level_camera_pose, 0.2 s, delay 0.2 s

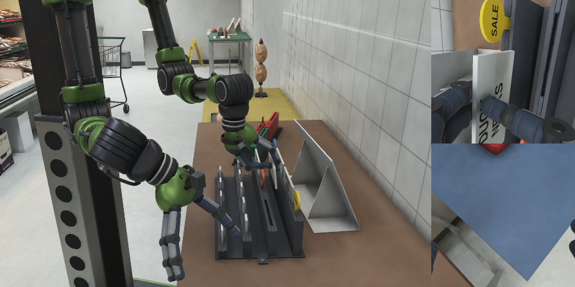R -25 409 536, 42 81 -40, -69 0 -72, 126, tips 0 -75 146, 12 74 147, -12 74 147. L 126 432 903, 63 78 -1, -78 63 2, 0, tips 0 -11 134, 12 -23 150, -12 -23 150. Base. Camera 622, -1 37 93, 100 2 0
R494602384542581460431500428126t500500500i500500500m500500500 L532608476563578499422563502000t500500500i500500500m500500500 B500500500

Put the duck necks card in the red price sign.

L538600504567574498426567507001t500496498i500506498m500505499
